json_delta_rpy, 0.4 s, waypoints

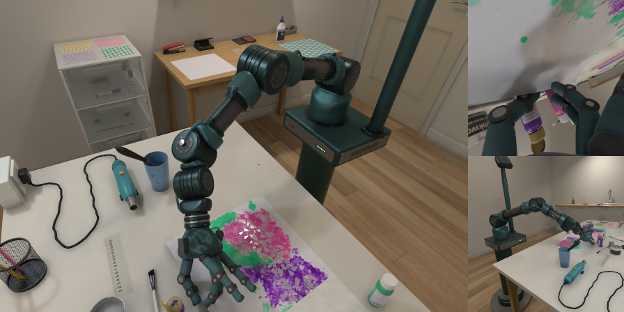R 771 424 38, 27 73 -62, -69 60 41, 16, tips 0 -19 144, 35 102 130, 12 15 146, -12 15 146, -35 102 129. Camera 860 700 667, -39 -67 -63, -87 49 2

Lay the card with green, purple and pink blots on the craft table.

{"arm": {"position": {"x": -9.4, "y": -5.0, "z": 10.9}, "grip": 0.01, "thumb": {"thumb_x": 0.0, "thumb_y": 7.4, "thumb_z": 0.0}, "index": {"index_x": 0.0, "index_y": 0.9, "index_z": -0.5}, "middle": {"middle_x": 0.0, "middle_y": -7.8, "middle_z": 0.1}, "ring": {"ring_x": 0.0, "ring_y": -7.8, "ring_z": 0.1}, "little": {"little_x": 0.0, "little_y": 0.8, "little_z": 0.3}}}
